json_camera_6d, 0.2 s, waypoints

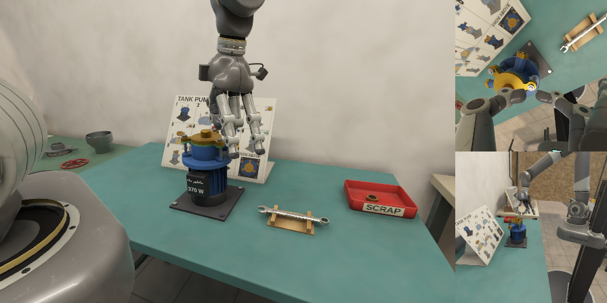R -15 -52 541, -12 86 49, 43 49 -76, 15, tips 0 -21 158, 30 124 157, 0 18 160, -30 124 157. Camera 371, -2 -93 -36
{"arm": {"position": [-0.015, -0.052, 0.541], "rotation": [0.895, -0.120, 0.430, 0.430, 0.492, -0.757], "gripper": 0.015, "thumb": [0.000, -0.021, 0.158], "index": [0.030, 0.124, 0.157], "middle": [0.000, 0.018, 0.160], "ring": [-0.030, 0.124, 0.157]}}

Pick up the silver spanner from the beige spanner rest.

{"arm": {"position": [-0.011, -0.074, 0.531], "rotation": [0.898, -0.153, 0.413, 0.440, 0.371, -0.818], "gripper": 0.016, "thumb": [0.000, -0.021, 0.158], "index": [0.030, 0.124, 0.157], "middle": [0.000, 0.018, 0.160], "ring": [-0.030, 0.125, 0.157]}}
